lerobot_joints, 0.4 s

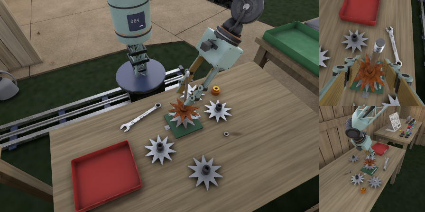R joints -7 55 79 -39 57 -58, 950 -61 198, 0 -53 -85, -100 -2 1, 58. Torso joints 164. Camera 1362 -327 741, -58 21 -79, 39 92 -4
{"j1.pos": -7.4, "j2.pos": 55.5, "j3.pos": 79.3, "j4.pos": -39.3, "j5.pos": 56.7, "j6.pos": -58.2, "grip.pos": 33, "t1.pos": 164.4}

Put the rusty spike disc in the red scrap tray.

{"j1.pos": -7.3, "j2.pos": 58.9, "j3.pos": 79.9, "j4.pos": -41.1, "j5.pos": 52.9, "j6.pos": -55.1, "grip.pos": 33, "t1.pos": 164.5}
